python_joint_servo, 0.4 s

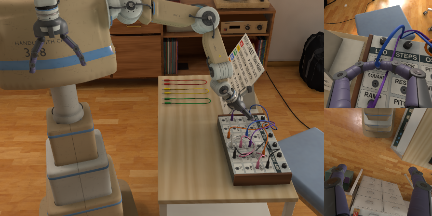R joints 142 -12 -95 79 -84 52 92, 284 10 1239, 0 0 -100, 0 100 0, 126, tips 0 -74 146, 0 74 147. L joints 32 81 -91 79 -29 -39 -93, 164 759 811, 0 66 -75, 100 -3 -2, 5, tips 0 11 129, 0 -11 130. Torso joints 580. Base. Camera 1285 45 1732, -79 22 -57, 28 96 -2
right.servo_j([2.475, -0.209, -1.658, 1.382, -1.458, 0.913, 1.606])
right.gripper.move(0.126)
right.move_thumb(0.000, -0.074, 0.146)
right.move_index(0.000, 0.074, 0.147)
left.servo_j([0.563, 1.412, -1.596, 1.370, -0.508, -0.680, -1.629])
left.gripper.move(0.005)
left.move_thumb(0.000, 0.011, 0.129)
left.move_index(0.000, -0.011, 0.130)
torso.move(0.580)
base.move(0.000, 0.000, 0.000)

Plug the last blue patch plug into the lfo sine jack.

right.servo_j([2.477, -0.213, -1.661, 1.376, -1.458, 0.916, 1.602])
left.servo_j([0.557, 1.394, -1.600, 1.345, -0.496, -0.671, -1.633])
left.gripper.move(0.000)
left.move_thumb(0.000, -0.007, 0.116)
left.move_index(0.000, 0.017, 0.109)
